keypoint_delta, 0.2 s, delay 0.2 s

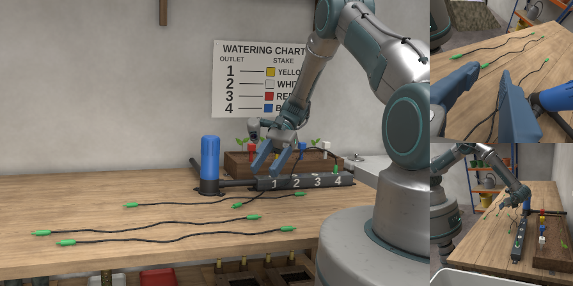R 125 294 1012, -52 58 -63, -79 -4 61, 42. Base. Camera 405, 1 22 98, 100 -3 0

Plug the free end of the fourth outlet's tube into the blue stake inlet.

R477548475439456507460454528 B500500500
